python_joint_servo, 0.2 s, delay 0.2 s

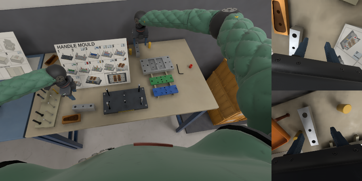R joints 75 26 -99 64 -96 69 -137, 948 -169 934, 0 0 -100, -4 -100 0, 75. L joints 46 62 -77 120 59 -78 148, 571 306 933, -1 0 -100, 100 -2 -1, 48. Torso joints 913. Base. Head -9 60. Camera 133 -7 1655, 49 -8 -87, -15 -99 0
right.servo_j([1.307, 0.450, -1.731, 1.114, -1.675, 1.208, -2.396])
right.gripper.move(0.075)
left.servo_j([0.810, 1.080, -1.342, 2.092, 1.035, -1.359, 2.576])
left.gripper.move(0.048)
torso.move(0.913)
base.move(0.000, 0.000, 0.000)
head.move(-0.154, 1.041)

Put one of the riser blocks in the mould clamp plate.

right.servo_j([1.308, 0.451, -1.731, 1.115, -1.676, 1.208, -2.395])
left.servo_j([0.806, 1.081, -1.342, 2.109, 1.029, -1.365, 2.587])
head.move(-0.153, 1.040)
